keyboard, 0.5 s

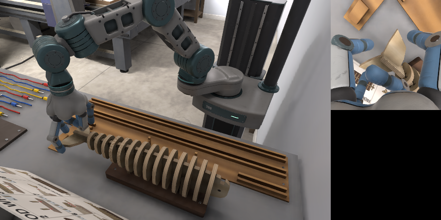R -261 480 473, 0 100 0, 92 0 -38, 2, tips 0 -44 157, 66 0 158, 0 -23 98, -67 0 158. Base. Camera 578, 2 63 78, 100 -3 0

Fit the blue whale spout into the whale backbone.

> a2 r20 w5 index -1 0 0 ring 1 0 0
